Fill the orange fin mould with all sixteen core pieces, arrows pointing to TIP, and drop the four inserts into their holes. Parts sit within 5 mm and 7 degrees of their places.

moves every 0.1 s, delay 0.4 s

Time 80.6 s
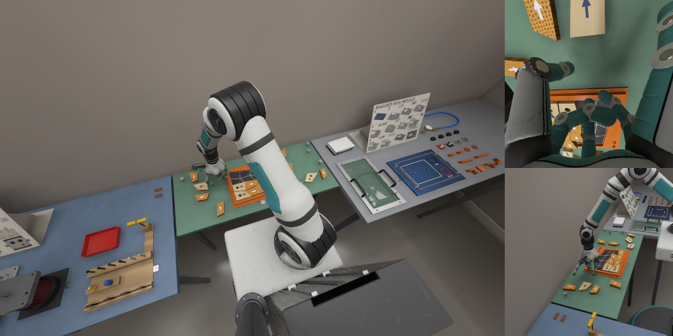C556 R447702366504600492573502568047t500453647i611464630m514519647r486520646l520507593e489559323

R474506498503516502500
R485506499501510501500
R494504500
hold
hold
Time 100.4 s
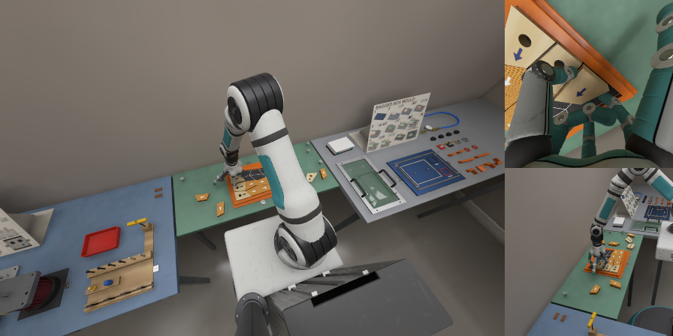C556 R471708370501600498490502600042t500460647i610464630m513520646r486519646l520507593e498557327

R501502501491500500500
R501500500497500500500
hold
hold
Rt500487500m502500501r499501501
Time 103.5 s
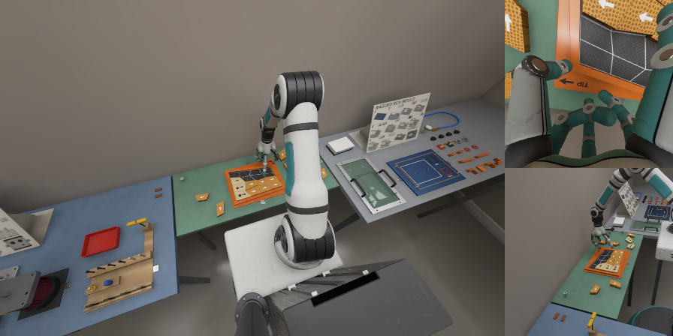C556 R518702400500600491406503534050t500449647i610464630m514520647r486520647l520507593e525561340

R514507508502490500500
R506505503501495500500
hold
R500499499
hold
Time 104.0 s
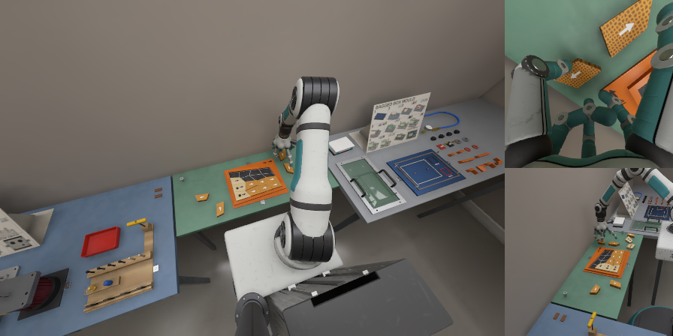C556 R540704413500600499402500482050t500449647i610464630m514520647r486520647l520507593e536566344

hold
hold
R499499499
hold
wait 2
R500507499
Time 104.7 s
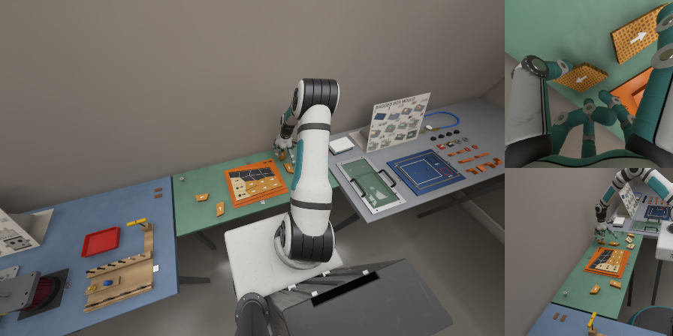C556 R541706414500600500403500477050t500449647i610464630m514520647r486520647l520507593e537568345

R500514499
R501516499
R503513500
R502507499
R501501499
hold
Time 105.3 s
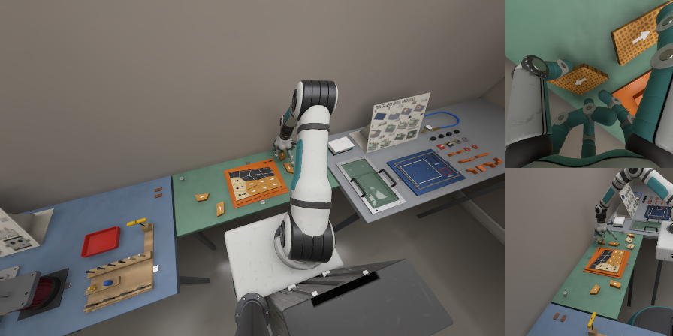C556 R541709414500600500403500477050t500449647i610464630m514520647r486520647l520507593e537570347

hold
Rt500511500
Rt500515500
Rt500514500
hold
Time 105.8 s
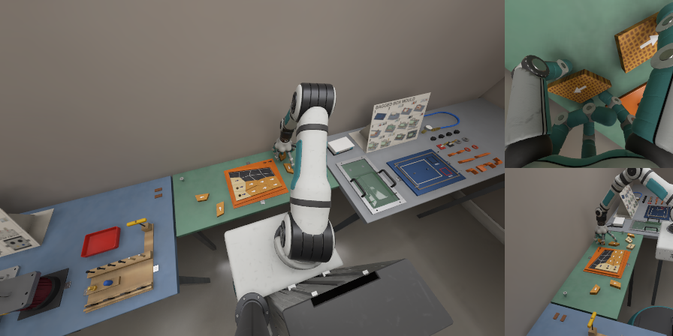C556 R542713414500600500403500477050t500449647i610464630m514520647r486520647l520507593e537572348

Rt500507500
Rt500509499m500499499
Rt500510498r500498500
Rt500510496m501497497r500496499
Rt500509495m501494497r500494498
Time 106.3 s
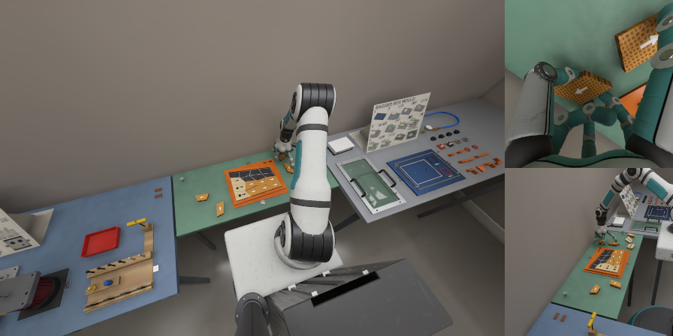C556 R542713414500600500403500477042t500463647i610464630m514521647r486521647l520507593e537572348

Rt500508495m500492497r500491497
hold
hold
R500493499
R499485499
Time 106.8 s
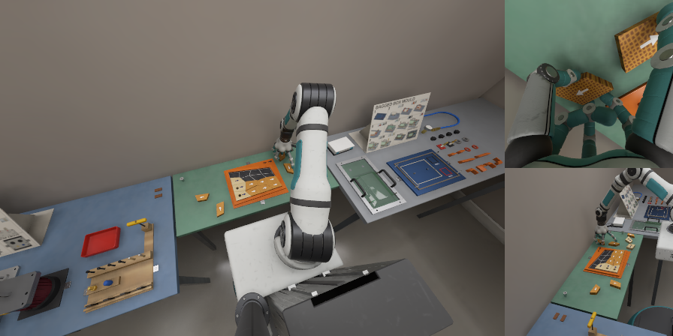C556 R542713414500600500403500477042t500466646i610464630m515522646r486522647l520507593e537572348

R494476495500505500500
R486472488500511500500
R473478479500520500500
R462487470500529500500
R454494465500534500500
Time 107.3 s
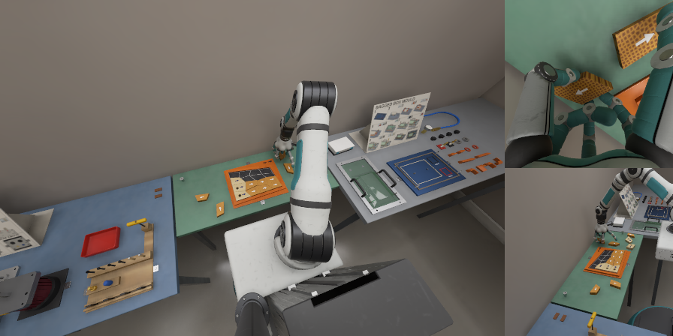C556 R541709414500600500402500478041t500465646i610464630m515521646r486521647l520507593e537570347

R451498463500536500500
R450500462500537500500
R451499463500538500500
R453500464501537501500
R455501465501536501500
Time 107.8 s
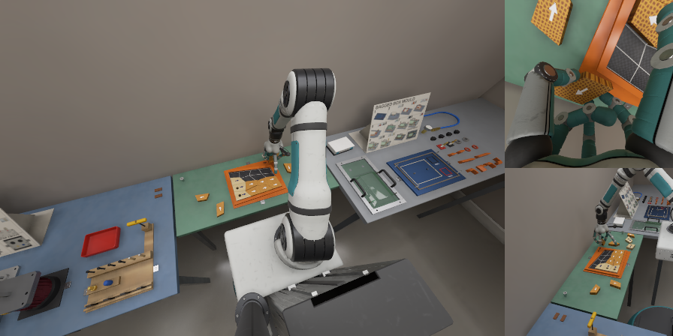C556 R523701400500600501404500526041t500465646i610464630m515521646r486521647l520507593e528558338

R460503469500531501500
R467504474500526501500
R477506482500519501500
R487506489500511501500
R495504495500505501500
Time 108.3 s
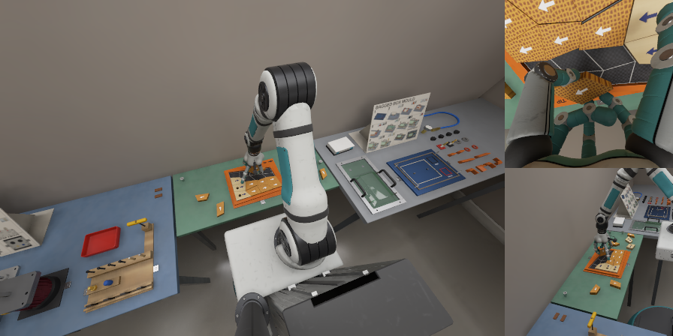C556 R496701381502600502442499581041t500465646i610464630m515521646r486521647l520507593e514552329

R499501498
hold
hold
hold
hold
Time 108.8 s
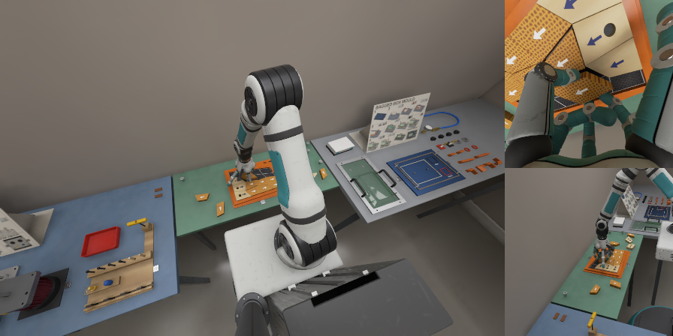C556 R487704374501600502464499593041t500465646i610464630m515521646r486521647l520507593e507552327

R502499500
hold
R502499500
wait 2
R501503500
R501506500501501499500
R501506500
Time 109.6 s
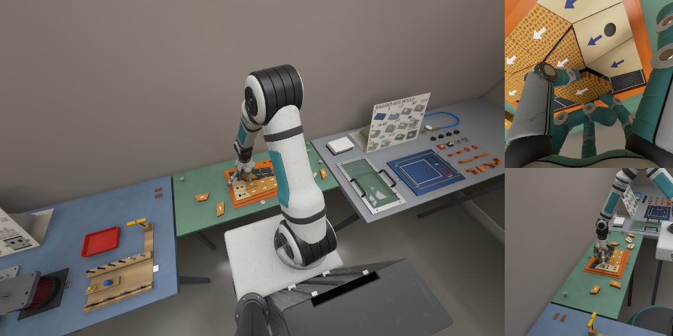C556 R487704374501600502464499593041t500465646i610464630m515521646r486521647l520507593e507552327

R501505500499500499500
R501505500492500497500
R500505500486500495500
R499506502483500493500
R499506503483500493500
R500503502489500496500
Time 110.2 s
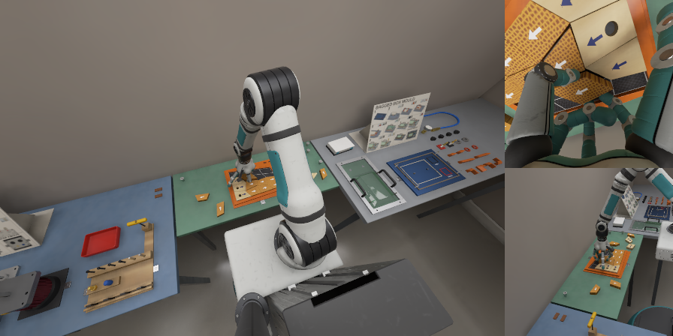C556 R487707374503600500464501593041t500465646i610464630m515521646r486521647l520507593e505556331

R501500500
hold
hold
Rt500488500m500499501r500499500
Rt500486500m499498502r500498500
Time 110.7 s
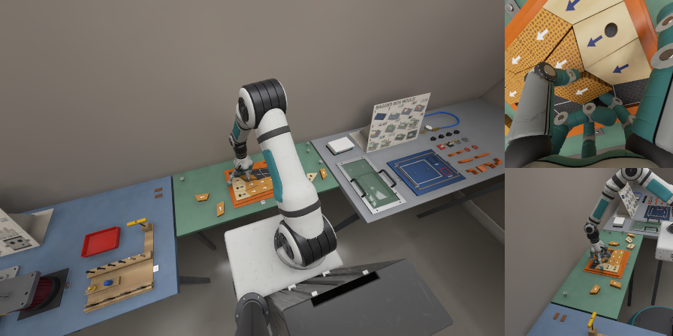C556 R487710374513596476466527590041t500465646i610464630m515521646r486521647l520507593e503565337

Rt500486499m499497501r500498499
Rt500492500m499499501r500499500
Rt500499501m500500499r500501500
Rt500503501m501501499
hold
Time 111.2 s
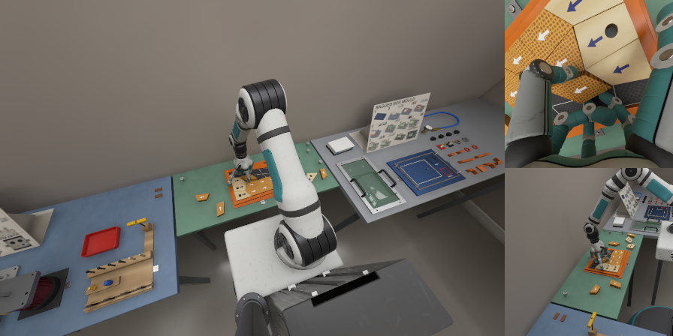C556 R487710374513596476466527590047t500454646i610464630m514519647r485519647l520507593e503565338

hold
Rt500501500m500501500
hold
hold
R501491499
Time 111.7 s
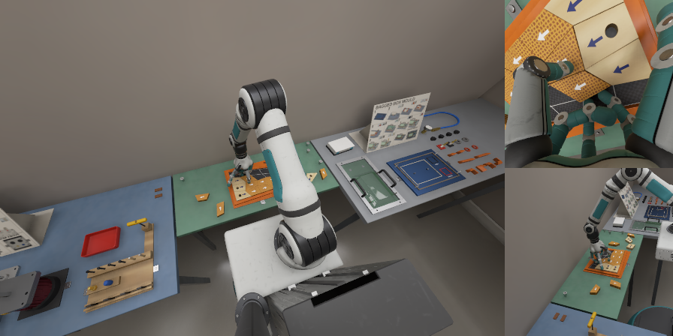C556 R487710374513596476466527590048t500453646i610464630m514519646r485520647l520507593e503565338

R502482499500501500500
R508481499501505499500
R517485499503512498500
R531490500505522496500
R544494499507531494500
R552497498508538494500
R555498498508541494500
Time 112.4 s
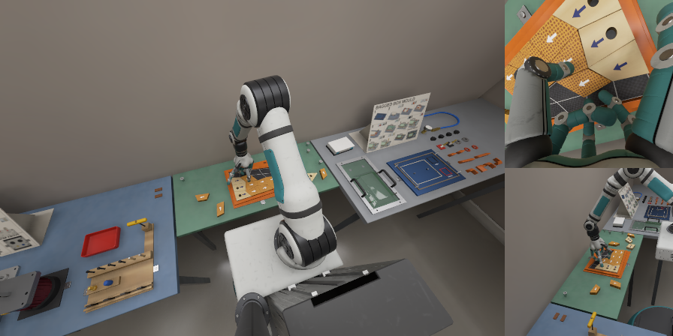C556 R488704374513596476469527591048t500453646i610464630m514520646r485520647l520507593e504561335

R556499499508541494500
R556499499508541494500
R556499498507542495500
R556499498507542496500
R556499498507542497500
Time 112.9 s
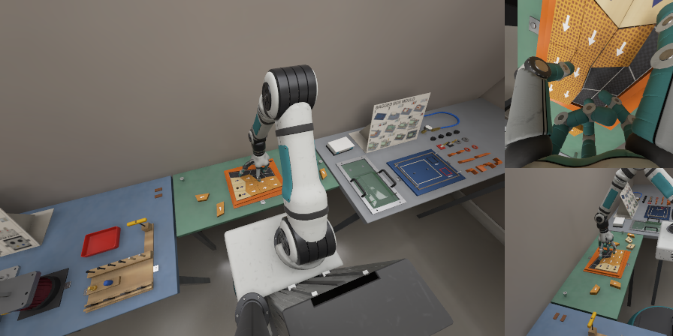C556 R511702374509598481528515595048t500453646i610464630m514520646r485520647l520507593e518554333

R556500498507542497500
R556500498506542497500
R555499499505542498500
R554500499505541499500
R553502499505540500500
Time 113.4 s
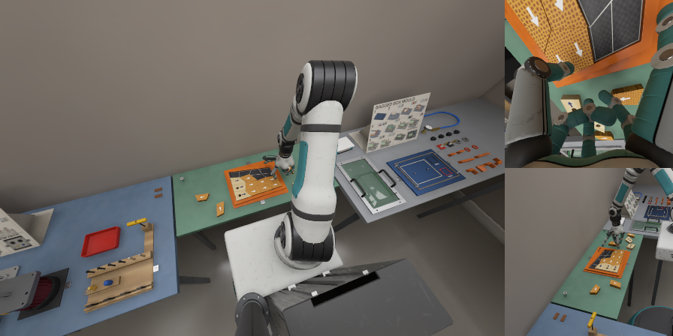C556 R541702374505599489589501546048t500453646i610464630m514520646r485520647l520507593e535551330

R546504498504535500500
R537505498503528500500
R525506498502519500500
R515507499501511500500
R506504499501505499500
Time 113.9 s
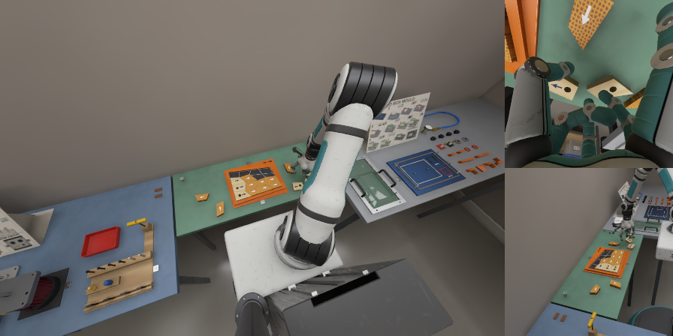C556 R574703373500600497593499462048t500453646i610464630m514520646r485520647l520507593e555552328

R501501499
hold
hold
R499499499500500500500
R499500499
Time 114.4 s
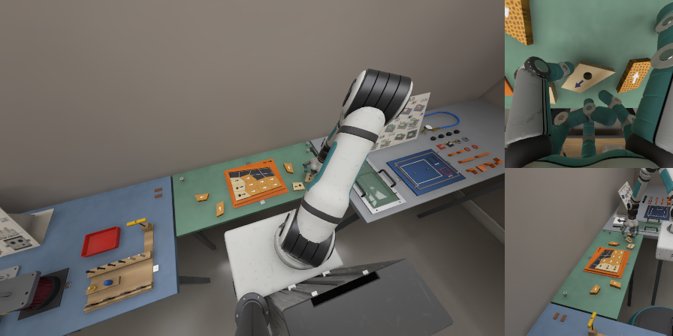C556 R583706373499600500579500439048t500453646i610464630m514520646r485520647l520507593e560555328

R500507499
R500514499
R499515499
R498512500
R499507500
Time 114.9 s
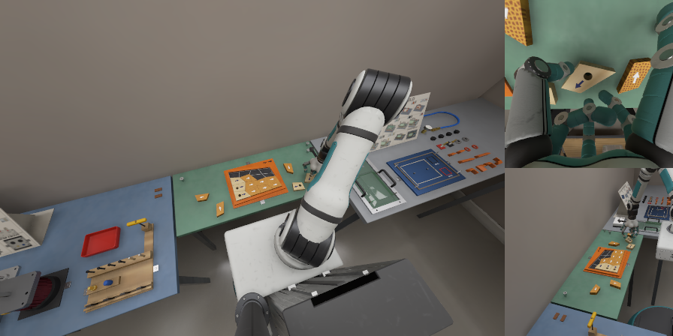C556 R583707373500600500579500439048t500453646i610464630m514520646r485520647l520507593e560556329

hold
R500499499
hold
hold
hold
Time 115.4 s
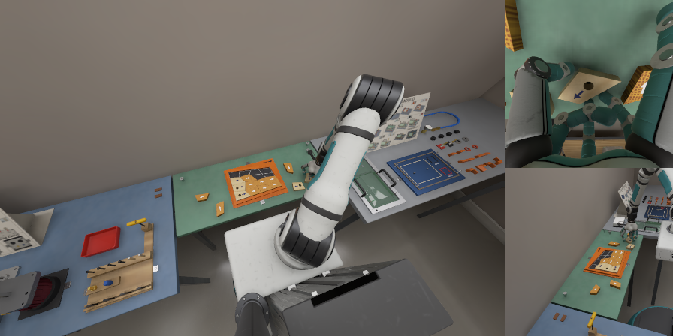C556 R583713373500600500579500439048t500453646i610464630m514520646r485520647l520507593e562559332

R499499499
R498499498
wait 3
Rt500510500
hold
Rt500508500
Rt500504500
Rt500505500
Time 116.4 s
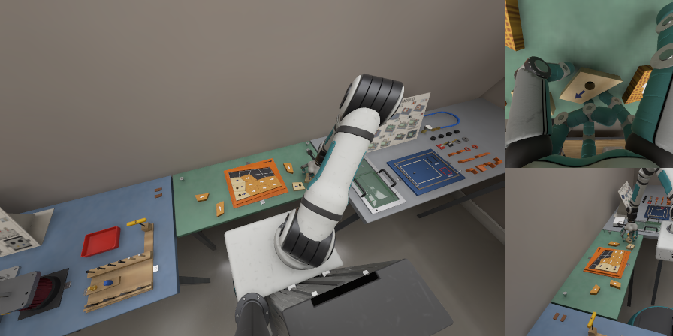C556 R583713373500600500579500439048t500453646i610464630m514520646r485520647l520507593e561559332

Rt500506500m500499500r501499500
Rt500506499m500498500r501498500
Rt500506498m500496500r501496499
Rm500495499r501495498
Rt500504497m500494499r500494498
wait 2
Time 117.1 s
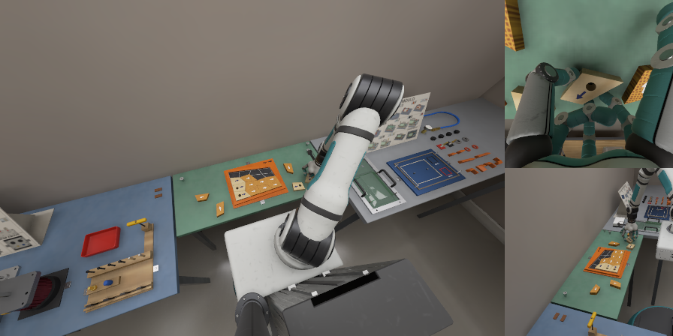C556 R583713373500600500579500439042t500464647i610464630m515521647r486521647l520507593e562559332

R500493499
R499485499500499500500
R493476500500494500500
R485472500500487500500
R472478500500477500500
R461487501500467500500
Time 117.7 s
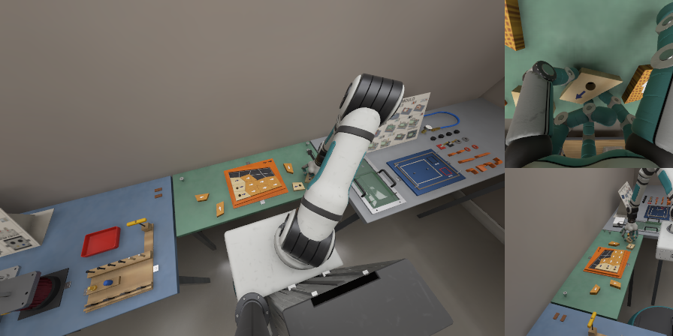C556 R582711373500600500580500439041t500463646i610464630m514519647r485519647l520507593e561557330

R454494502500460500500
R451498502500456501500
R450499502500456501500
R450499502501456500500
R450499502501456500500
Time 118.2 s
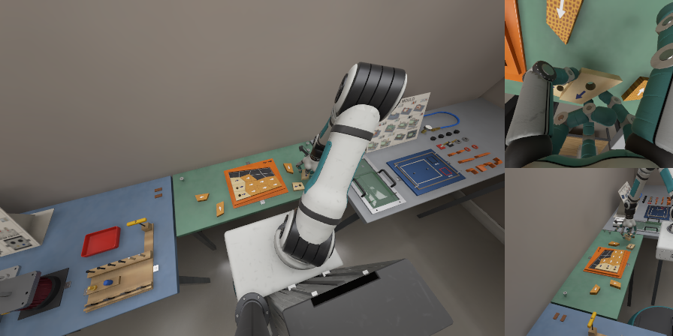C556 R569701374500600500597500477041t500463646i610464630m514519647r485519647l520507593e549550326

R450499501500456501500
R450499502500456501500
R451499502500456501500
R451500502500457500500
R453502502500458500500
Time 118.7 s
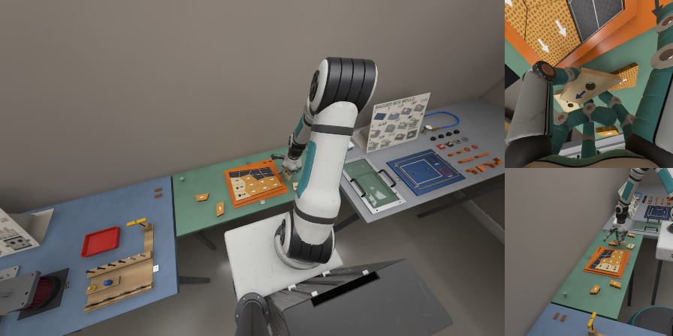C556 R544701376501600501586499550041t500463646i610464630m515519647r485519647l520507593e538548327

R459503502500463501500
R467504501500470501500
R478506500500480501500
R488506500500488501500
R495504500
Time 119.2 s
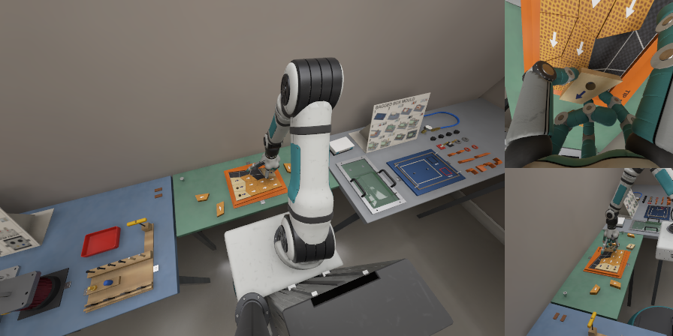C556 R517701377501600501521499598041t500463646i610464630m515519647r485519647l520507593e524549328

Rt500500502m498501498r500504501
R501499499501500500500m499503499r500506501
Rt500500503m499505499r500507501
Rt500500501m500503499r500501500
Rt500500499m500499500r500498500
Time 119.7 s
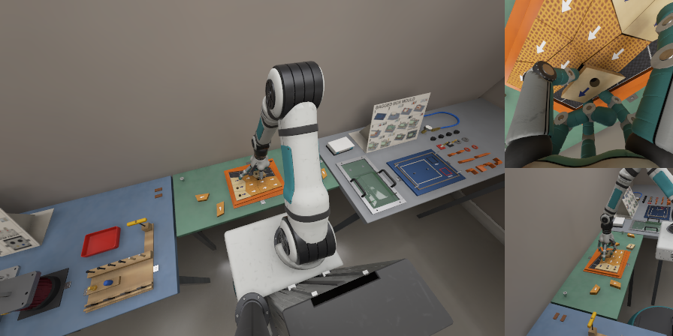C556 R505704377500600500487500599040t500464646i610464630m515519648r486518646l520507593e517552330

hold
Rm500497501r500498500
hold
Rm500499500
hold
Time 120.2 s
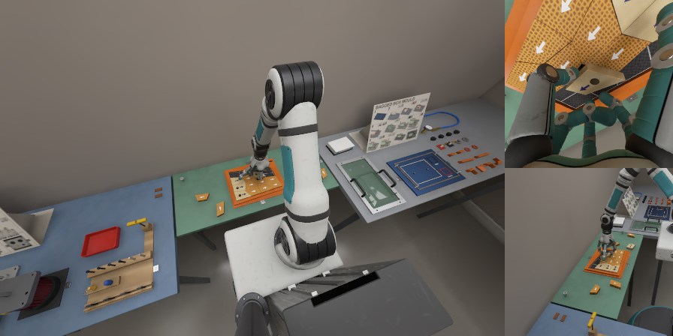C556 R506704377500600501487499599043t500463648i610464630m514522646r486522647l520507593e517551330

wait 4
R501496499
R501494499
R501496500499500500500
hold
hold
hold
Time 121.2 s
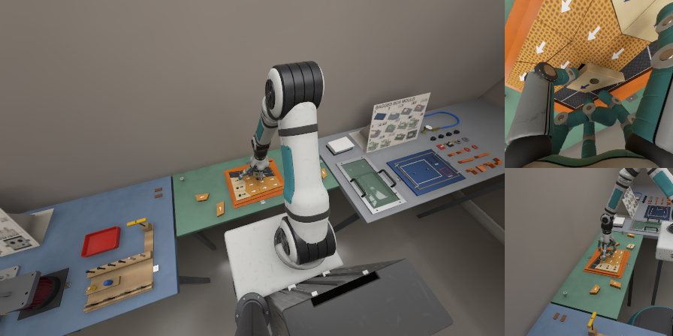C556 R506703377500600501487499599042t500463647i610464630m514520647r486520647l520507593e518551329

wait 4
R502499499
hold
hold
hold
Rt500508503m497495501r503495501
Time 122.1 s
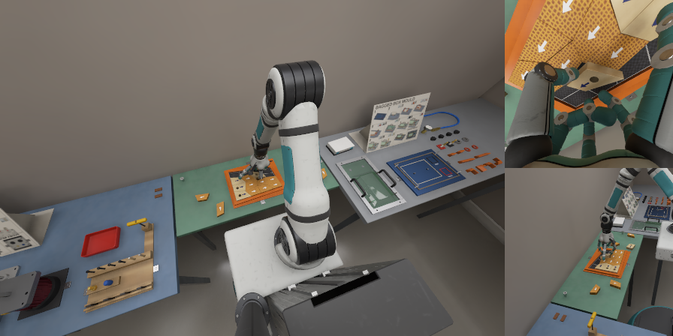C556 R506703378500600500487500599042t500463647i610464630m514520647r486520647l520507593e518551329

hold
Rt500509502m497495500r503495500
Rt500514498m496494499r504494499
Rt500515497
Rt500511497
hold
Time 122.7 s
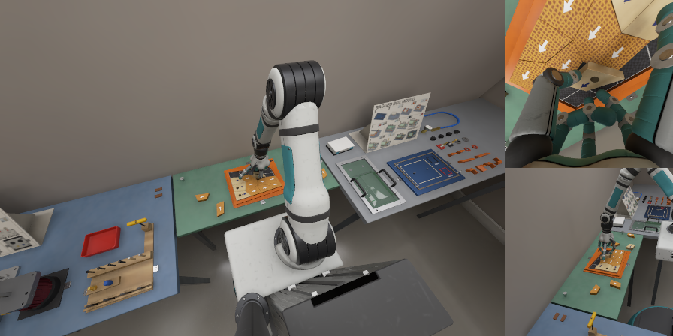C556 R506703377500600500487500599032t500470650i610464630m512516648r488517648l520507593e518551329

Rr501499499
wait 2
R493498496500509500500
R484498492500520500500
R476500488500530500500
R471502485500535500500
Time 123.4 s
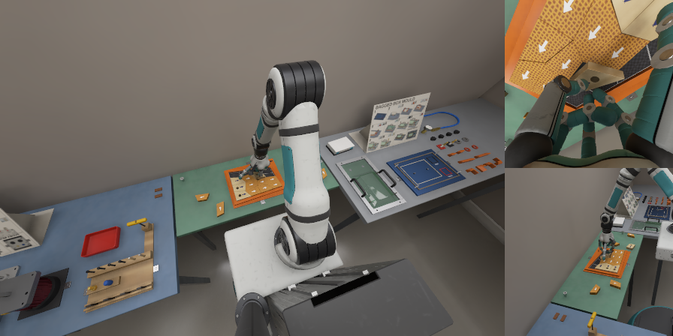C556 R506703377500600500487500599013t500485647i610464630m508511647r492511647l520507593e518551329

R476504487500530500500
R485505492500520501500
R494503496500510501500
hold
R501500499
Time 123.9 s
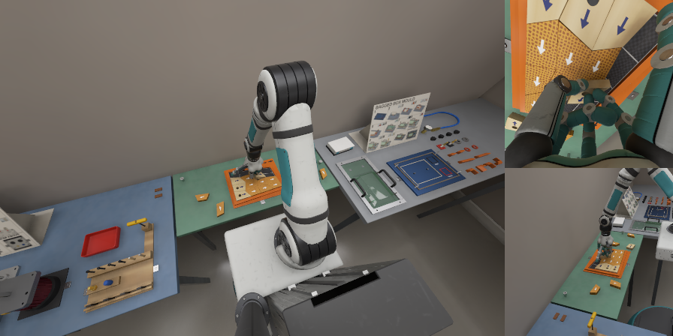C556 R494703372501600500532500595012t500485647i610464630m508511647r492511646l520507593e511551327

R501502500
R503502501
R506500502
R507499502
R506499501
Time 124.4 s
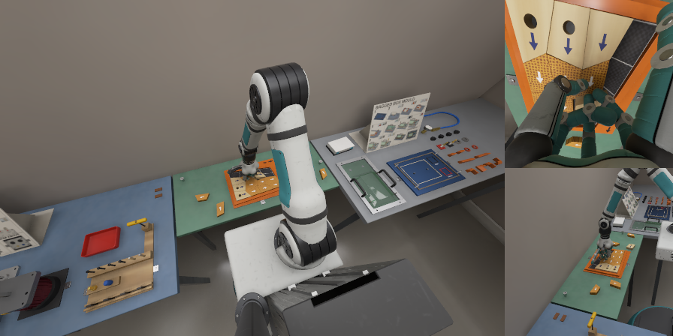C556 R492705371500600500545500589012t500485647i610464630m508511647r492511646l520507593e509551327

R504499501
R503499500
R501494499
R502489498
R519491499
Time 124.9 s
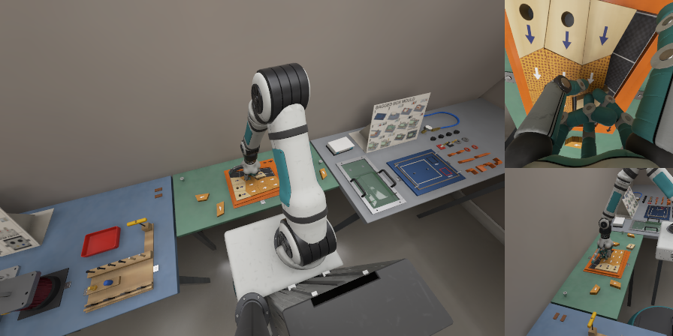C556 R494705372500600500545500589012t500485647i610464630m508511647r492511646l520507593e511552328

R538497501
R543500503
R537501502
R522500501
hold
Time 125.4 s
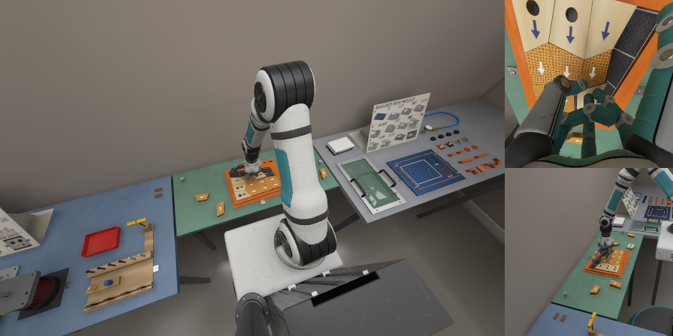C556 R500702372500600500545500590012t500485647i610464630m508511647r492511646l520507593e516549327

hold
R500499499
R502499499
R508498500500496500500
R516496501500490500500
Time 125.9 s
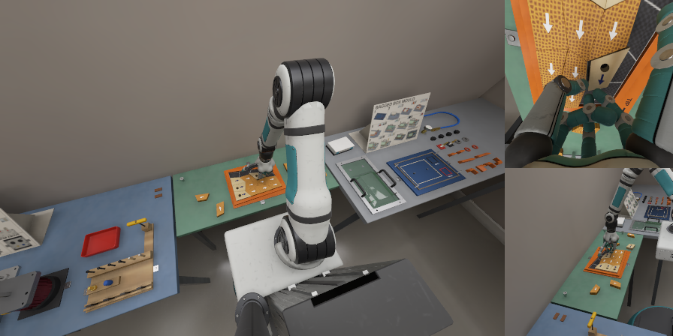C556 R512703373500600500545500589012t500485647i610464630m508511647r492511646l520507593e521549328

R531497502500481500500
R545498503500472500500
R553499503500466500500
R556499503500464500500
R557499504500463500500
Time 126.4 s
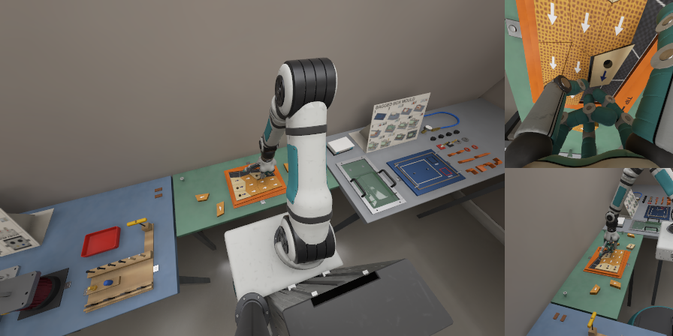C556 R515702373500600500538500592012t500485647i610464630m508511647r492511646l520507593e523549327

R557499504501463499500
R557499504501463499500
R556500504500463499500
R557500504500463499500
R559499504500462499500
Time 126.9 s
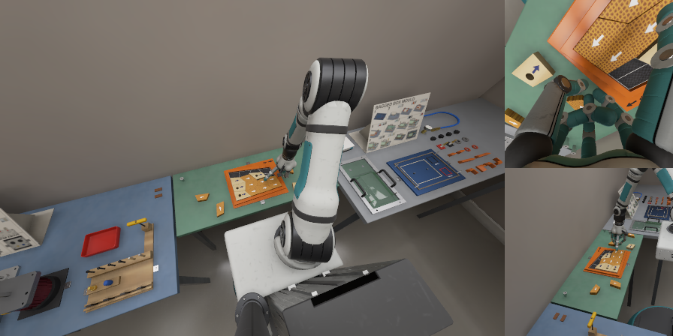C556 R542702375499600500478500597012t500485647i610464630m508511647r492511646l520507593e538549328

R559500504500462499500
R558501504501462499500
R552503503500465499500
R544504502500471499500
R532506502500479499500
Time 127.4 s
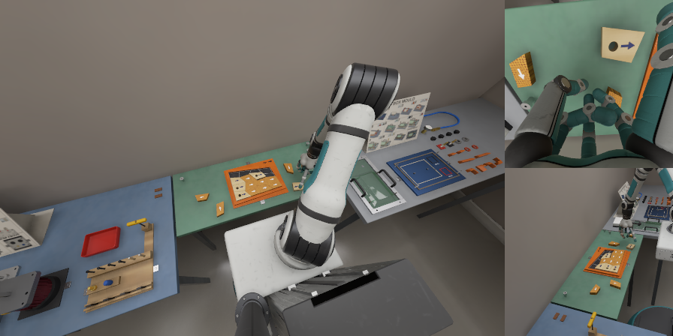C556 R574702378499600500420499560012t500485647i610464630m508511647r492511646l520507593e554552328

R520508501500486499500
R509506501501493499500
R502501500
R500499499500500500500
hold
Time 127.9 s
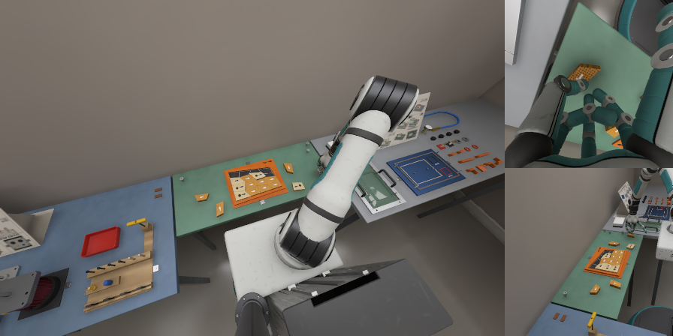C556 R599704380499600500400499506012t500485647i610464630m508511647r492511646l520507593e567559329

Rt500498500i501500500m501502500r499502501
Rt500492499i502499499m504505500r496505500
hold
Rt500490500m504505500r496505500
Rt500490501m504505500r496505500
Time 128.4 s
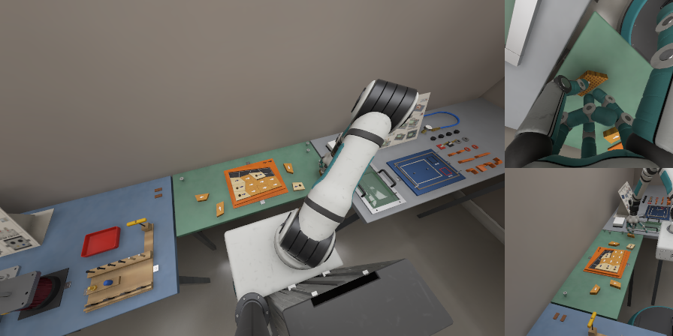C556 R602706380500600500400500500012t500485647i610464630m508511647r492511646l520507593e569561330

Rm504505500r496505500
Rm504506500r496505500
Rr496506500
hold
hold
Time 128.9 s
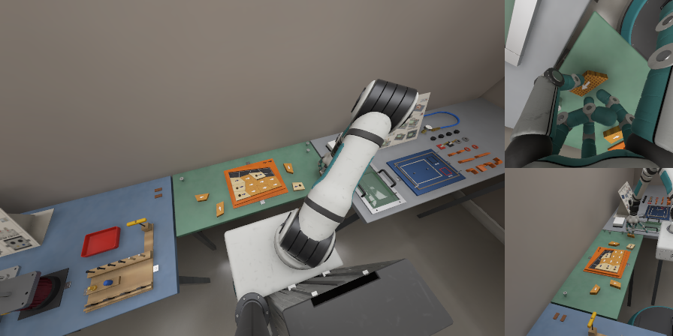C556 R602706380500600500400500500033t500472647i612464629m513518646r487518646l520507593e569561330

hold
hold
hold
R499499499
R498499499
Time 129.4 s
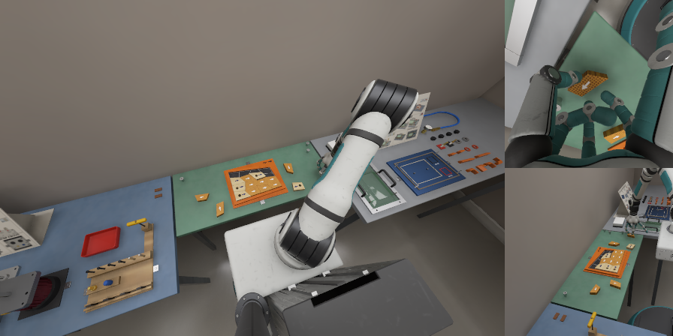C556 R602706380500600500400500500044t500470647i612464629m517523646r482524646l520507593e569561330

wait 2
R499500499
R499506498
R498513498
R499515499
R501513499
R501507499
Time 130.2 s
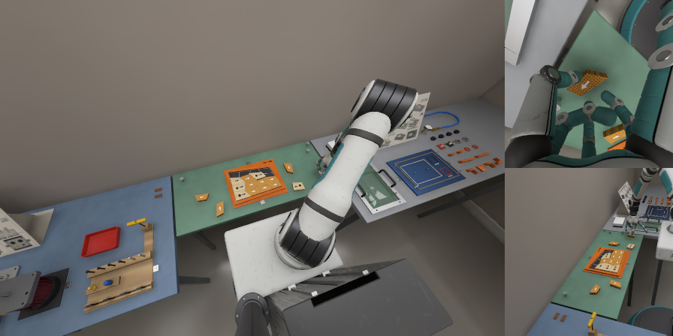C556 R601707380500600500400500500044t500470647i612464629m517523646r482525646l520507593e569562330

R500501499
hold
hold
Rt500508500m496495500r502497500
hold
